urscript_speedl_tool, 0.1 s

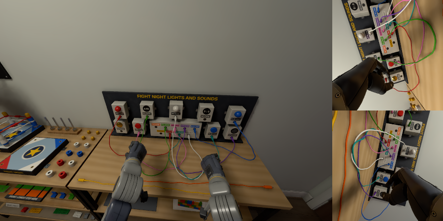R 232 497 324, 70 48 54, -56 -11 82, 7, tips 15 30 124, 15 63 125, 6 43 74, -10 40 66, -21 39 59. L -168 467 366, -67 47 57, -63 5 -78, 7, tips 15 -30 125, 15 -63 125, 6 -43 74, -10 -40 66, -21 -39 59. Base. Camera 627, 0 54 84, 100 0 0

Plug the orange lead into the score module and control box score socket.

speedl(in_tool([-0.091, -0.158, 0.153, 0.42, 0.05, 0.25]), a=5) # right
rq_move(235) # right
set_thumb([0.000, 0.000, 0.000]) # right
set_index([0.000, 0.000, 0.000]) # right
set_middle([0.000, 0.000, 0.000]) # right
set_ring([0.000, 0.000, 0.000]) # right
set_little([0.000, 0.000, 0.000]) # right
speedl(in_tool([0.072, 0.074, 0.033, -0.32, 0.11, -0.21]), a=5) # left
rq_move(234) # left
set_thumb([0.000, 0.000, 0.000]) # left
set_index([0.000, 0.000, 0.000]) # left
set_middle([0.000, 0.000, 0.000]) # left
set_ring([0.000, 0.000, 0.000]) # left
set_little([0.000, 0.000, 0.000]) # left
set_base([0.000, 0.000, 0.00])
